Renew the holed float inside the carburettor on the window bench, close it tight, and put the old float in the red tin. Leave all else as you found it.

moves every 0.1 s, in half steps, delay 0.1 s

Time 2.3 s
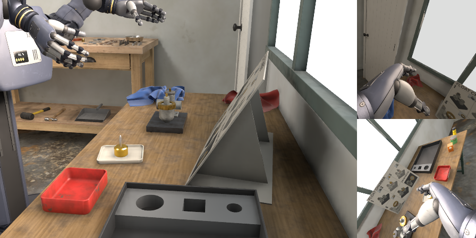C519 R435524470585536539525537411096t515488623i521606624m504606625r487607622l472604602e359538413 L475510552571550451434523428096t515512623i521394624m504394625r487393622l472396602e427471632

hold
B502500505
B508500519
R502500501 L502500501 B515500537
R507502503 B521501552
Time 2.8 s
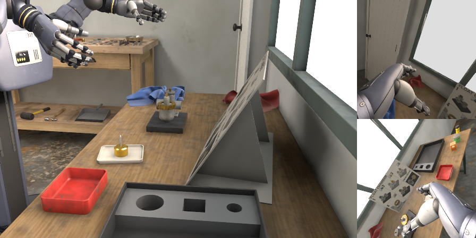C519 R439523472584536542528537412096t515488623i521606624m504606625r487607622l472604602e363538413 L476510556573549453437523426096t515512623i521394624m504394625r487393622l472396602e427471634

L505504503 B525501561
L501502504 B526502563
B524501559
B519501548
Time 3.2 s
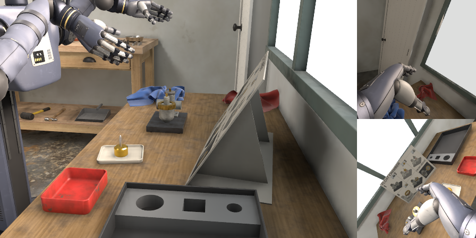C519 R465524491573536558545537419096t515488623i521606624m504606625r487607622l472604602e404538418 L484510580581550469453523415096t515512623i521394624m504394625r487393622l472396602e418471647

B513501532
B506500515
R496498496 L498498496
hold
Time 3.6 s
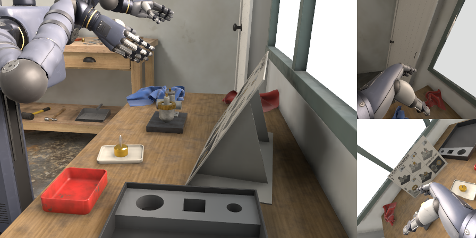C519 R471524497570536562550537422096t515488623i521606624m504606625r487607622l472604602e415538420 L485510588583550474458523412096t515512623i521394624m504394625r487393622l472396602e415471650

L498498498
hold
hold
hold
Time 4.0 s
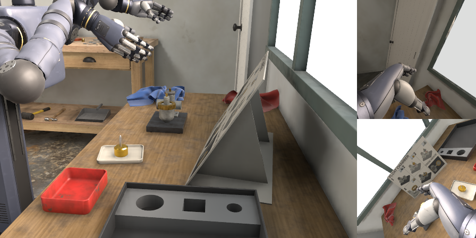C519 R471524497570536562550537422096t515488623i521606624m504606625r487607622l472604602e414538420 L485510587583550474458523412096t515512623i521394624m504394625r487393622l472396602e415471650

R498500500
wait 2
E499500
E484502
E457505
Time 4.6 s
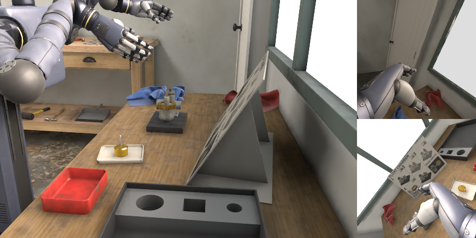C519 R470524497570536562550537422096t515488623i521606624m504606625r487607622l472604602e415538420 L485510587583550474458523412096t515512623i521394624m504394625r487393622l472396602e415471650

E422509
E394513
E378515
E379514
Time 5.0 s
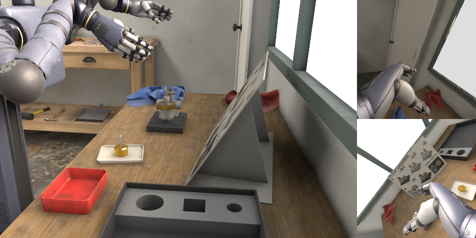C519 R470524497570536562550537422096t515488623i521606624m504606625r487607622l472604602e415538420 L485510587583550474458523412096t515512623i521394624m504394625r487393622l472396602e415471650

E397512
E429508
hold
hold
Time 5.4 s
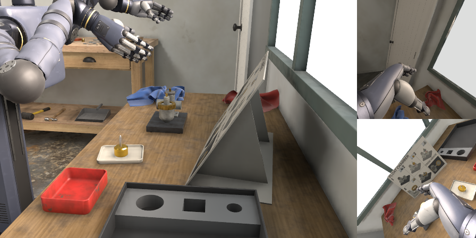C519 R470524497570536562550537422096t515488623i521606624m504606625r487607622l472604602e415538420 L485510587583550474458523412096t515512623i521394624m504394625r487393622l472396602e415471650

hold
hold
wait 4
Ri501500500r500489501l500498501
Ri502500500m501500500r500458494l502476507
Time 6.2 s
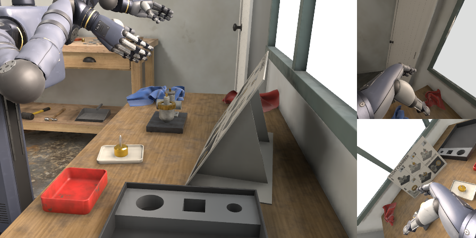C519 R470524497570536562550537422096t515488623i521606624m504606625r487607622l472604602e415538420 L485510587583550474458523412096t515512623i521394624m504394625r487393622l472396602e415471650

Ri502500500m502500500r502437467l506446496
Rm502500500r503450448l507440468
Rl505462455
Rl501489465
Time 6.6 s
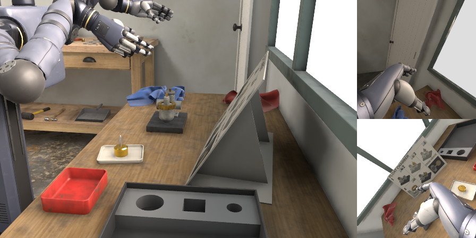C519 R470524497570536562550537422096t515488623i523605624m506606625r489543590l477549597e415538420 L485510587583550474458523412096t515512623i521394624m504394625r487393622l472396602e415471650

Rl500500486
Rr500501495l500501494
R501500501
R502504509497496503500
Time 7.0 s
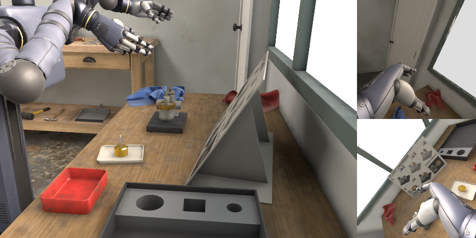C519 R470524497570536562550537422096t515488623i523606624m506606625r490539569l478538562e415538420 L485510587583550474458523412096t515512623i521394624m504394625r487393622l472396602e415471650

R506508519491490505500e510488505
R510514532485484508500e516478509
R512520543480480510500e523472511
R513526550474474513500e529466520
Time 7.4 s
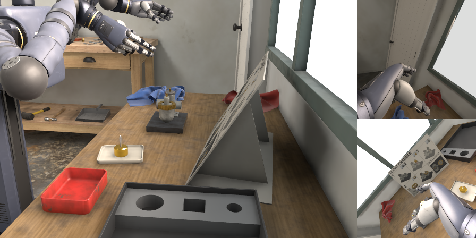C519 R472526501564542564554535423096t515488623i523606624m506606625r490540566l478539560e417536421 L485510587583550474458523412096t515512623i521394624m504394625r487393622l472396602e415471650

R512532556471470515500e530458522
R514538557466468516500e532450527
R514542555462466518500e532440530 Le500498500
R514546549459464518500e528436531
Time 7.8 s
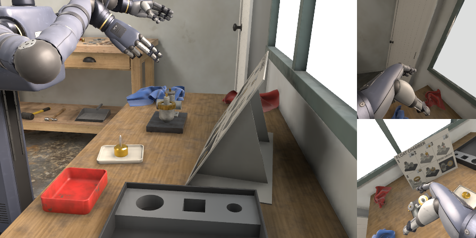C519 R474535514541566563569524431096t515488623i523606624m506606625r490540566l478539560e425523428 L485510587583550474458523412096t515512623i521394624m504394625r487393622l472396602e415470650

R515548538457466517500e524428533
R517548525455470516500e520422538
R522544510457474515500e513420539
R526538496457478515500e508420539
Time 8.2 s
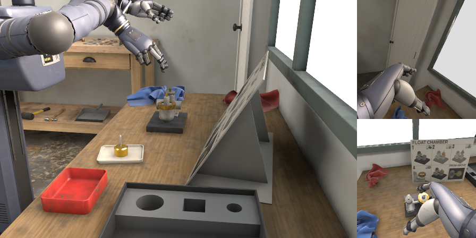C519 R477545520519585548580515442096t515488623i523606624m506606625r490540566l478539560e429511434 L485510587583550474458523412096t515512623i521394624m504394625r487393622l472396602e415470650

R529528482460482512500e501422537
R533518471463486509500e495424537
R533512465467490508500e492434534
R531504462471494507500e490442531
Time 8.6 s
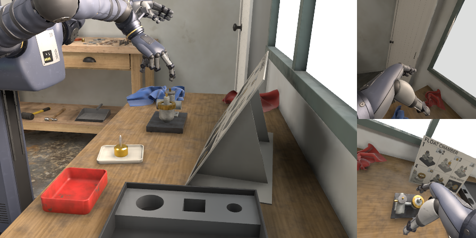C519 R483552516505597522587507451096t515488623i523606624m506606625r490540566l478539560e430495442 L485510587583550474458523412096t515512623i521394624m504394625r487393622l472396602e415470650

R529498461476496503500e489450526
R526492466482498500500e489460521
R517492474487500501500e491472516
R509494484493500501500e494482511
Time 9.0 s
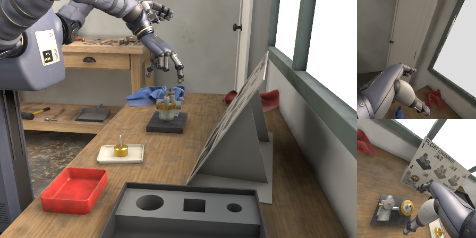C519 R489553507501600504589501453096t515488623i523606624m506606625r490540566l478539560e428484448 L485510587583550474458523412096t515512623i521394624m504394625r487393622l472396602e415470650

R505498493496500501500
hold
R500500500
hold
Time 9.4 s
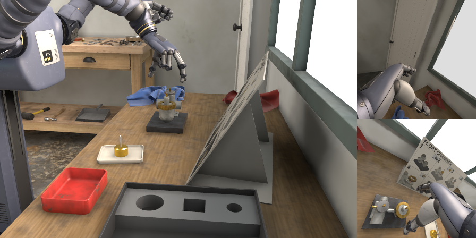C519 R490552505500600500588500453096t515488623i523606624m506606625r490540566l478539560e427481449 L485510587583550474458523412096t515512623i521394624m504394625r487393622l472396602e415470650

Rt500502501i500497501m500498500
R499510499t500510501i500487501m500490500
R500526500t500511501i500486501m500488500
R500532500t500506501i501496500m500489500
R500530500t500505500i501498500m500495500
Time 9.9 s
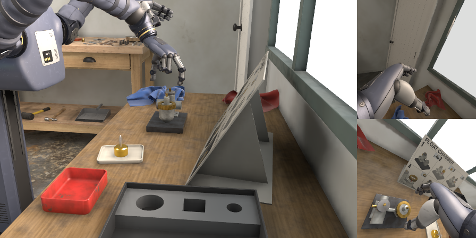C519 R490556505500600500588500453081t515498624i523593626m506594625r490540566l478539560e429483449 L485510587583550474458523412096t515512623i521394624m504394625r487393622l472396602e415471650

R500522500t500505501i500498500m500499500
R500510500t500499500i500501500m500499500
R500504500t500502500i499500500m500498500
Rt500513500i500495500m500493499r500500498l500501498
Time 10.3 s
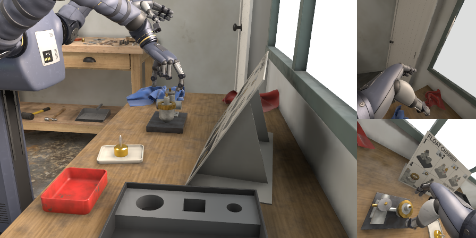C519 R490559505500600500588500453078t515500625i524593626m506592625r490540566l478539560e430485449 L485510587583550474458523412096t515512623i521394624m504394625r487393622l472396602e415471650

Rt500498500i500501500m500499500r500500499l501500499
Rt500498499i500500499r500500501l501500500
Rr500500501l500500501
Ri500499500
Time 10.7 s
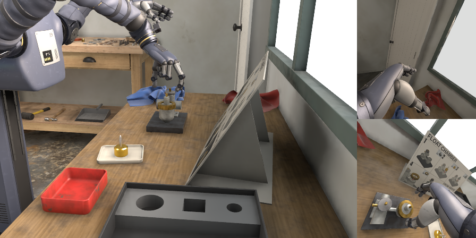C519 R490559505500600500588500453074t515502625i523592625m506590625r490540566l479539559e430485449 L485510587583550474458523412096t515512623i521394624m504394625r487393622l472396602e415471650

hold
R499508501
R499522501
R499536501
R500544500e511514506
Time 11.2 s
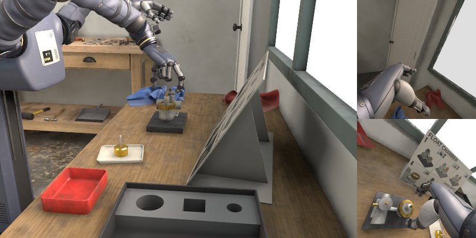C519 R490561505500600500588500453074t515502624i524591626m506591625r490540566l478539560e430486450 L485510587583550474458523412096t515512623i521394624m504394625r487393622l472396602e415470650

R500544500
R499540501
R500532500
R500524500
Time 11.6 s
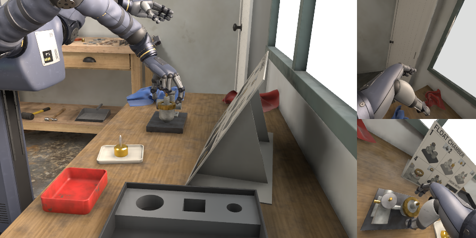C519 R490571505500600500588500453074t515502624i524591626m506591625r490540566l478539560e433490451 L485510587583550474458523412096t515512623i521394624m504394625r487393622l472396602e415471650

R500512500
hold
hold
R500500500t500503500i500499500m500498500
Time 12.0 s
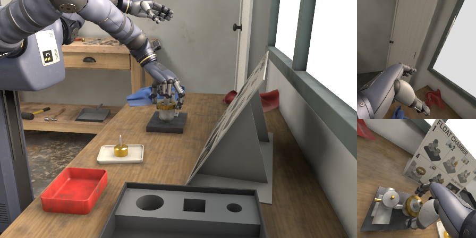C519 R490574505500600500588500453074t515502624i524591626m506591625r490540566l478539560e434492451 L485510587583550474458523412096t515512623i521394624m504394625r487393622l472396602e415471650

Rt500512500i500491500m500490500
Ri500489500m500489500
Rt500506500i500491500m500495500
Rt500503500
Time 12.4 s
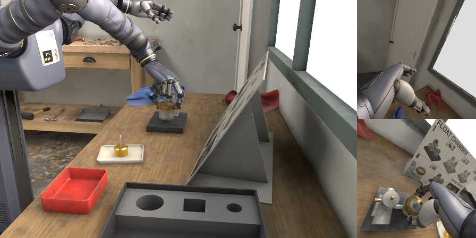C519 R490574505500600500588500453056t515512624i524582626m506583625r490540566l478539560e434492451 L485510587583550474458523412096t515512623i521394624m504394625r487393622l472396602e415471650

Rt500507500m500496499r500500499
Rt501519498i499492499m500490498r500500497l501500498
Rt502528495i499487499m500485497
Rt501525495i499488498m500487497r500500497l501500497
R499500499500482497500t500523496r500500497
R500500500500458497500t500519497i499490499m500489498r500500497l501500497
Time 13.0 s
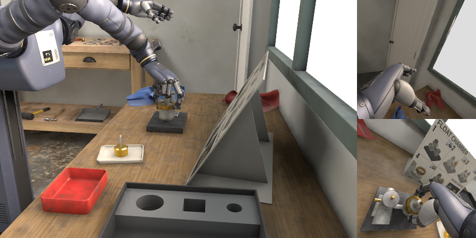C519 R490574505500600500591500458052t516514624i524581625m506582625r490540562l479539556e433492450 L485510587583550474458523412096t515512623i521394624m504394625r487393622l472396602e415471650

R500500500500432500500t500515498i500492500m500491499r500500497e472502447
R499500499500410500500t500512499i500494500m500492499r500500497l500500498
R499500499500410500500t500510499i500495500m500493499l500500498
R500500500500422500500t500509499m500494499r500501498l500501498e472500463
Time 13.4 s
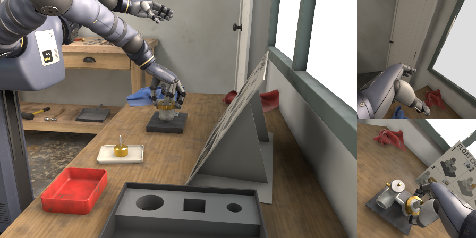C519 R490574505500600500599500515053t515513624i524581626m506582625r491540559l479539554e426494438 L485510587583550474458523412096t515512623i521394624m504394625r487393622l472396602e415471650

R500502500500428500500i499496499
R500500500500434500500r499501498l500501499
R500500500501438499500r499501499l500501499e493538471
R503500500501440499500t501511499i500496500e498570464
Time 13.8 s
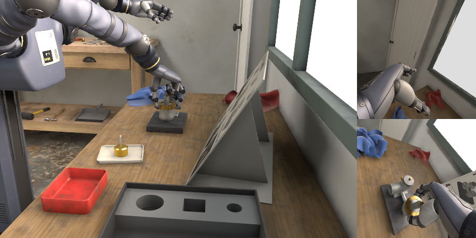C519 R490574505500600499583501556053t515512624i523580625m506581625r490541557l479540552e424494434 L485510587583550474458523412096t515512623i521394624m504394625r487393622l472396602e415471650

R503500500501442499500t501512499r500502499l500501499e503590468
R501500499500442500500
R500500500500444500500
R501500501500464500500t499512499
